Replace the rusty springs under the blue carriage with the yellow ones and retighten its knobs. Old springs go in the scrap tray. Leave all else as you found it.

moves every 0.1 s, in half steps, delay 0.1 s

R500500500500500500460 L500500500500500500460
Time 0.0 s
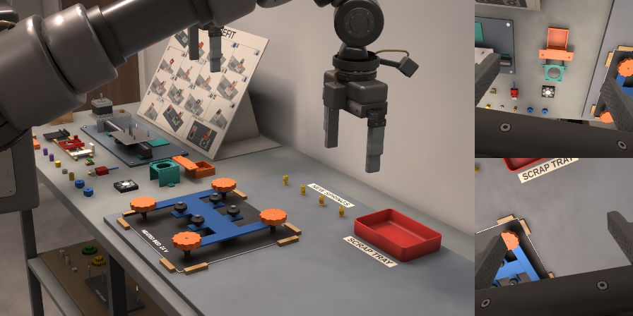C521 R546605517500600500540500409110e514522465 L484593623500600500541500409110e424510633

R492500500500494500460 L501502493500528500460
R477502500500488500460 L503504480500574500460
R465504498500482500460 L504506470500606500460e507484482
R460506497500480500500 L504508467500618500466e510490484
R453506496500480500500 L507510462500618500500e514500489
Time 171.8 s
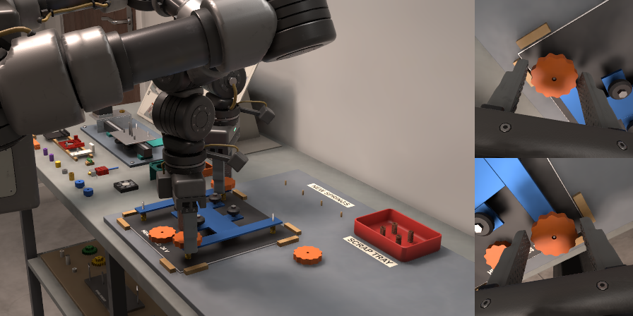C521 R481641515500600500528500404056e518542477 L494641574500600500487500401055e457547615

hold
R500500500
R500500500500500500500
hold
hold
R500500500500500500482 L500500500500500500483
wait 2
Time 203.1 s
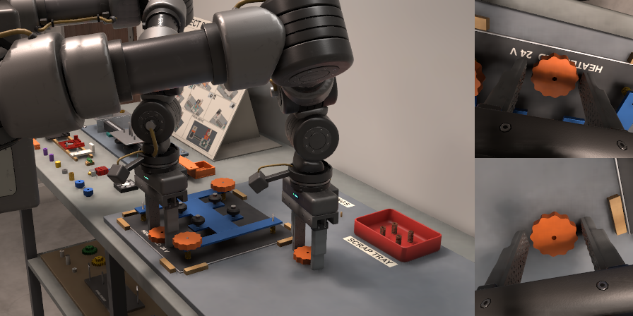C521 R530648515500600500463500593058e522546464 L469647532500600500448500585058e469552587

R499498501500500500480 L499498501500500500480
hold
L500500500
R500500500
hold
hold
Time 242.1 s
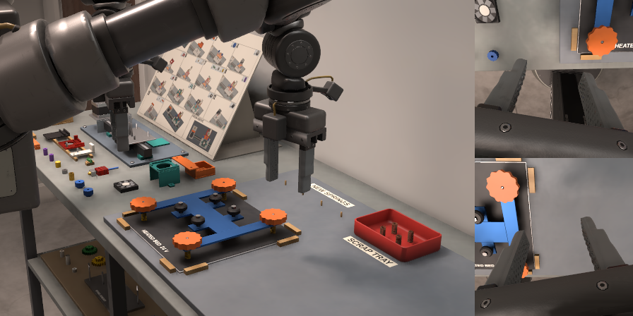C521 R521616518500600500571500429058e517526460 L447616567500600500530500404058e437497604

hold
hold
hold
R500500503
hold
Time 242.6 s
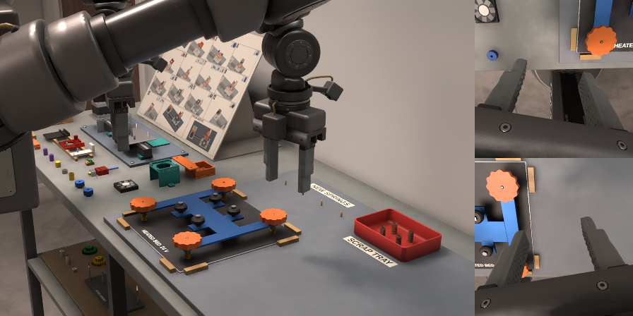C521 R521616518500600500571500429058e517526460 L447616567500600500530500404058e437497604

hold
hold
hold
hold
hold
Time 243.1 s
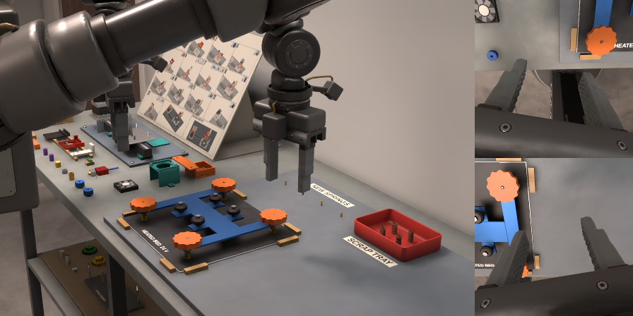C521 R521616518500600500571500429058e517526460 L447616567500600500530500404058e437497604

hold
hold
hold
hold
hold
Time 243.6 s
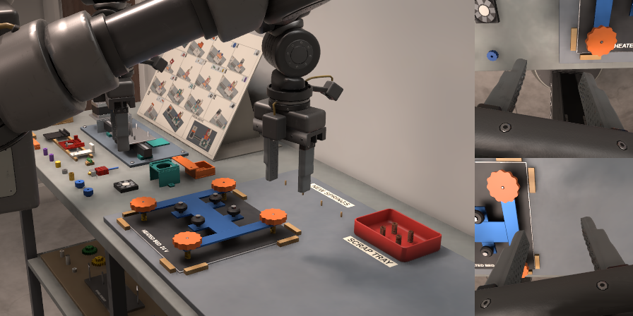C521 R521616518500600500571500429058e517526460 L447616567500600500530500404058e437497604

done
